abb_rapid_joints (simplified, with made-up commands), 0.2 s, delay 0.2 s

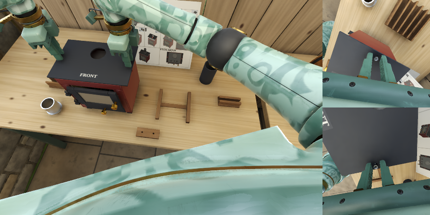R joints 69 3 -60 75 108 -137 -136, 498 -2 259, 0 0 -100, 93 -37 0, 18. L joints 90 28 -93 62 120 -102 150, 590 231 259, 0 1 -100, 100 -9 0, 18. Torso joints 399. Base. Head -14 64. Camera 107 -15 655, 43 -11 -90, -25 -97 0
T_ROB_R: MoveAbsJ [68.9,2.7,-60.4,74.6,108.3,-137.1,-136.4], v10, fine, tool0;
T_ROB_R: g_MoveTo 18.5;
T_ROB_L: MoveAbsJ [90.2,28.3,-92.6,61.8,120.2,-101.9,150.5], v10, fine, tool0;
T_ROB_L: g_MoveTo 18.3;
Set_torso [398.8];
Set_base [0.0,0.0,0.0];
Set_head [-14.4,63.6];

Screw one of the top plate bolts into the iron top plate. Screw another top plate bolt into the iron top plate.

T_ROB_R: MoveAbsJ [68.8,2.6,-60.5,74.4,108.2,-137.0,-136.5], v10, fine, tool0;
T_ROB_R: g_MoveTo 0.5;
T_ROB_L: MoveAbsJ [90.2,28.3,-92.6,61.8,120.2,-101.9,150.4], v10, fine, tool0;
T_ROB_L: g_MoveTo 0.3;
Set_base [0.1,0.0,0.0];
